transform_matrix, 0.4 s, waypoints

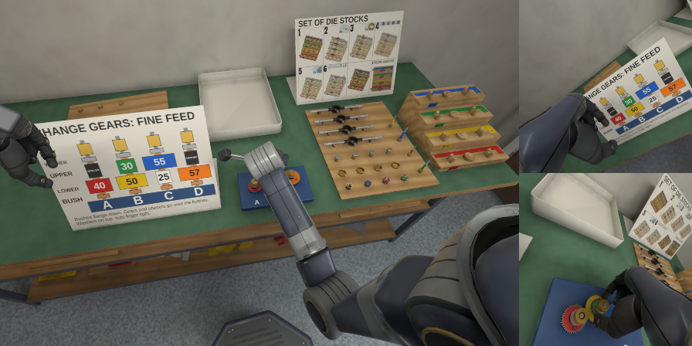R 521 -147 57, -1 0 -100, 88 -47 -1, 15, tips 15 26 124, 15 68 125, 6 43 74, -10 40 66, -22 39 60. L 422 259 348, 0 0 -100, -100 0 0, 14, tips 15 -27 124, 15 -67 126, 7 -44 74, -10 -40 66, -21 -39 59. Base. Head -14 54. Camera 103 -16 682, 56 -14 -81, -25 -97 0
right matrix: 0.471 0.882 -0.012 0.521 0.882 -0.471 0.001 -0.147 -0.004 -0.011 -1.000 0.057; gripper: 0.015; thumb: 0.015 0.026 0.124; index: 0.015 0.068 0.125; middle: 0.006 0.043 0.074; ring: -0.010 0.040 0.066; little: -0.022 0.039 0.060
left matrix: 0.002 -1.000 -0.001 0.422 -1.000 -0.002 0.004 0.259 -0.004 0.001 -1.000 0.348; gripper: 0.014; thumb: 0.015 -0.027 0.124; index: 0.015 -0.067 0.126; middle: 0.007 -0.044 0.074; ring: -0.010 -0.040 0.066; little: -0.021 -0.039 0.059
base: 0.000 0.000 0.000
head: -0.249 0.950

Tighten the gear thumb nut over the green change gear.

right matrix: -0.270 0.963 -0.005 0.521 0.963 0.270 0.004 -0.147 0.005 -0.004 -1.000 0.057; thumb: 0.014 0.026 0.124; middle: 0.006 0.044 0.074; ring: -0.010 0.041 0.065; little: -0.021 0.039 0.060
left matrix: 0.002 -1.000 -0.001 0.422 -1.000 -0.002 0.006 0.259 -0.006 0.001 -1.000 0.348; index: 0.015 -0.067 0.125; middle: 0.006 -0.043 0.074
